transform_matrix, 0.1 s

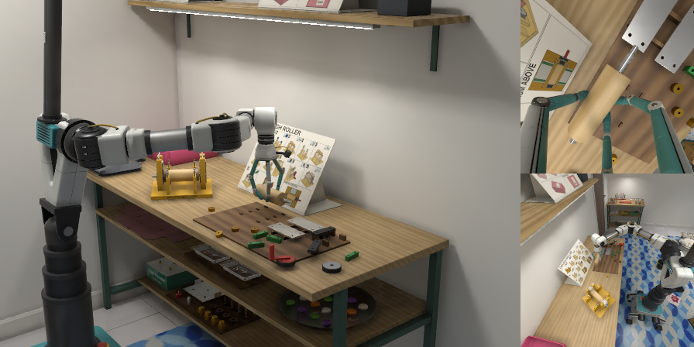R 683 -232 872, 0 0 -100, -100 -3 0, 42, tips 0 -45 200, 16 10 199, -15 8 199. Base. Camera -722 -2022 1663, 58 76 -29, 79 -61 -1
matrix: 0.025 -1.000 -0.004 0.683 -1.000 -0.025 -0.003 -0.232 0.003 0.004 -1.000 0.872; gripper: 0.042; thumb: 0.000 -0.045 0.200; index: 0.016 0.010 0.199; middle: -0.015 0.008 0.199
base: 0.000 0.000 0.000

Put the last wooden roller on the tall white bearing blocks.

matrix: -0.018 -1.000 0.002 0.679 -1.000 0.018 -0.008 -0.214 0.008 -0.002 -1.000 0.892; gripper: 0.027; thumb: 0.000 -0.037 0.199; index: 0.012 0.006 0.201; middle: -0.010 0.007 0.201
